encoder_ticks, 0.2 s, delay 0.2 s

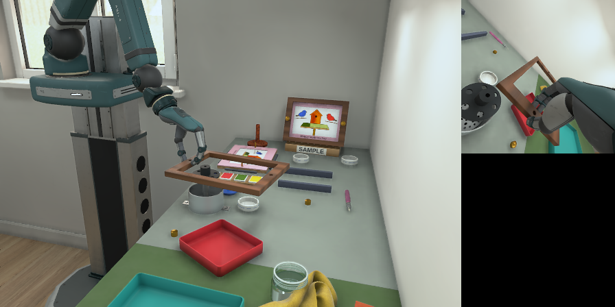R joints -71 39 123 -26 -12, 221 503 178, 17 9 -98, 15 98 12, 18, tips 15 29 124, 23 62 125, 5 63 125. Torso joints 771. Base. Camera 1016 896 507, -89 -32 -34, -34 94 0
1236,2489,3443,1752,1907,18,15,29,124,23,62,125,5,63,125,771,0,0,2048

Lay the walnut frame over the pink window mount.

1234,2490,3444,1748,1909,4,17,50,118,21,50,120,5,51,120,771,98,10,2192
